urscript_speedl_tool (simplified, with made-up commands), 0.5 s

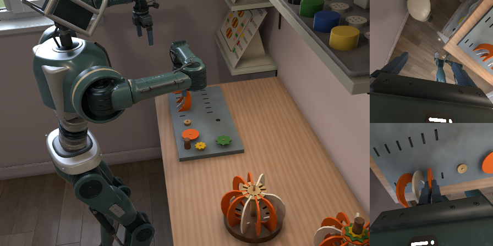R -70 931 1495, 0 100 0, 13 0 -99, 5. L -242 796 1779, 0 100 0, 50 0 -87, 110. Base. Camera 1902, -4 59 81, 100 7 0

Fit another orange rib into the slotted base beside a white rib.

right: speedl(in_tool([0.010, 0.031, -0.106, 0.00, 0.00, 0.02]), a=5)
right: rq_move(255)
left: speedl(in_tool([0.000, 0.000, 0.000, 0.00, 0.00, 0.00]), a=5)
left: rq_move(0)
set_base([0.000, 0.000, 0.000])
